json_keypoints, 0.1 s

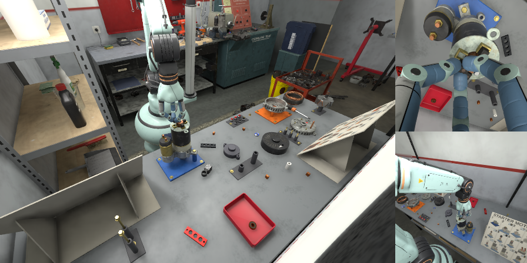R 291 -81 262, 0 0 -100, -2 100 0, 6, tips 0 -9 146, 10 5 147, -11 5 146. Base. Camera 803 -302 658, -64 41 -65, 55 84 -1
{"arm": {"points": [290.4, -80.4, 382.1, 290.7, -93.8, 262.2, 290.3, -68.3, 262.1], "thumb": [0.0, -8.7, 145.6], "index": [10.0, 4.7, 146.7], "middle": [-11.2, 5.4, 146.2]}, "base": [0.0, 0.0, 0.000]}

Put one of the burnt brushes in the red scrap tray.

{"arm": {"points": [293.7, -80.6, 392.1, 293.8, -91.1, 272.2, 293.5, -71.1, 272.1], "thumb": [0.0, -2.9, 142.5], "index": [-0.9, -0.1, 140.9], "middle": [-0.4, 1.2, 141.0]}, "base": [-0.1, 0.1, 0.000]}
